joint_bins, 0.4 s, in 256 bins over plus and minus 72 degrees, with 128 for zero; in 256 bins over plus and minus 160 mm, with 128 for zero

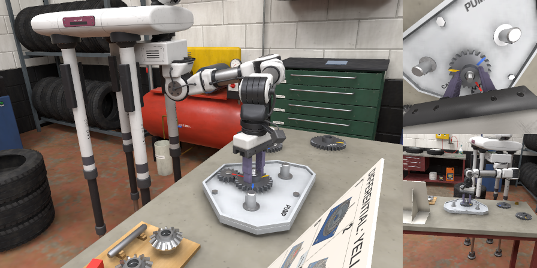R joints 0 102 90 93 78 89 115, 608 -399 52, 0 0 -100, -47 -88 0, 38. Torso joints 567. Base. Camera 724 -1100 429, -32 88 -34, 94 33 -4

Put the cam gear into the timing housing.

128 128 128 128 128 128 128 135 128 128 128 128
